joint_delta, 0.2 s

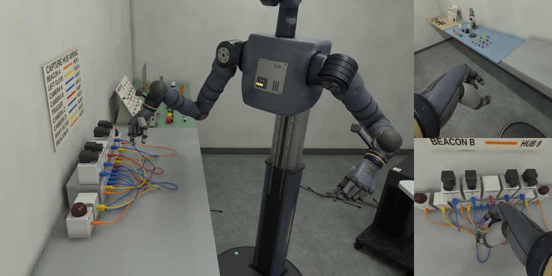R joints -2 28 13 123 20 -99 83, 451 -368 224, 27 44 -86, 33 -88 -34, 17, tips 15 24 124, 15 69 125, 7 43 74, -9 40 66, -21 39 59. L joints -50 16 50 137 71 -62 10, 266 371 241, 19 -49 -85, -93 -36 0, 17, tips 15 -24 124, 15 -69 126, 6 -43 74, -9 -40 66, -21 -39 60. Torso joints 908. Base. Camera 1180 630 776, -69 -60 -40, -67 74 5

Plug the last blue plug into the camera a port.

R430528575538614519402499t500500500i500500500m500500499r500500500l500499499 L499499501500501500499501t500500500i500500500m500500500r500500500l500500499 B500500500
